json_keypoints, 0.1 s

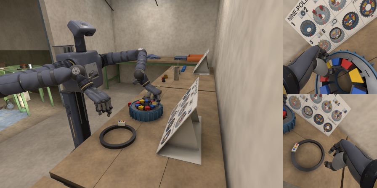R 450 -350 167, 0 0 -100, 100 0 0, 18, tips 15 23 124, 15 70 126, 7 44 74, -10 41 66, -21 39 59. L 592 -8 81, 3 -2 -100, -100 4 -3, 19, tips 15 -23 124, 15 -71 125, 7 -43 71, -10 -41 61, -21 -40 56. Base. Camera 861 -870 505, -36 86 -36, 93 37 -4
{"right": {"points": [449.4, -349.8, 287.2, 430.5, -350.1, 167.1, 468.9, -350.1, 167.2], "thumb": [14.5, 23.3, 124.5], "index": [14.9, 69.9, 125.9], "middle": [6.5, 43.6, 73.9], "ring": [-10.2, 40.7, 65.6], "little": [-21.2, 39.4, 59.4]}, "left": {"points": [588.7, -5.4, 201.1, 572.7, -7.0, 80.6, 611.4, -8.4, 81.7], "thumb": [15.3, -23.1, 124.0], "index": [14.9, -71.0, 125.3], "middle": [6.5, -42.8, 70.8], "ring": [-9.8, -41.4, 60.6], "little": [-21.5, -40.0, 55.8]}, "base": [0.0, 0.0, 0.000]}

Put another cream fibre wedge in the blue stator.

{"right": {"points": [449.6, -349.8, 287.4, 430.9, -350.1, 167.4, 468.9, -350.1, 167.5], "thumb": [14.7, 24.0, 124.5], "index": [15.0, 69.1, 125.8], "middle": [6.5, 43.8, 74.0], "ring": [-10.2, 40.6, 64.7], "little": [-21.6, 39.4, 58.8]}, "left": {"points": [588.2, -4.0, 219.2, 571.8, -5.6, 98.7, 611.3, -7.0, 99.9], "thumb": [15.4, -22.8, 124.0], "index": [14.9, -70.6, 125.3], "middle": [6.6, -43.5, 72.9], "ring": [-9.8, -39.6, 65.2], "little": [-21.6, -39.7, 58.5]}, "base": [0.1, 0.0, 0.000]}
